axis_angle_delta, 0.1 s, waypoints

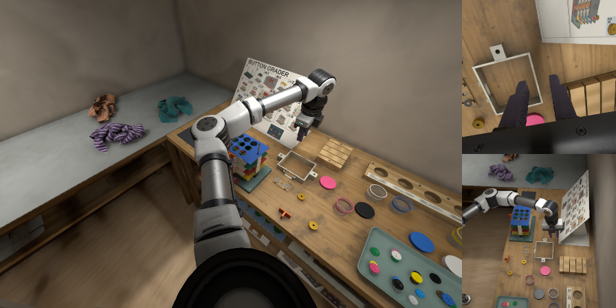R 821 -176 127, 10 -7 -99, 84 -54 12, 28. Base. Head 10 47. Camera 248 13 593, 67 11 -73, 17 -99 0

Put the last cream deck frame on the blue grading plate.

position: -0.2 0.0 -4.5; rotation: 0.46 0.89 -0.03 1.3
base: 0.0 0.0 0.0
head: 0.2 -0.1
